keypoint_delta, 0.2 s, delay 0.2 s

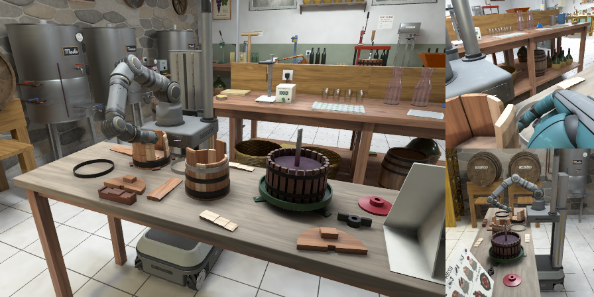R -301 390 1088, -17 65 74, 98 3 21, 18, tips 13 18 104, 14 59 105, 6 38 53. Base. Camera 514, 0 36 93, 100 0 0

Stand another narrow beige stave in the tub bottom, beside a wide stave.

R499517502516503502486503495t503517496i502484495m500500500 B500500500
